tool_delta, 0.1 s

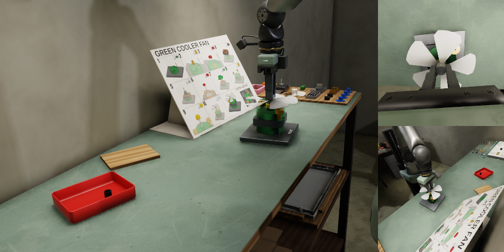R 219 277 1043, 0 100 0, 43 0 90, 20. Base. Camera 404, -2 33 95, 100 7 0

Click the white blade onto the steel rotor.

R500500497500500500480 B500500500
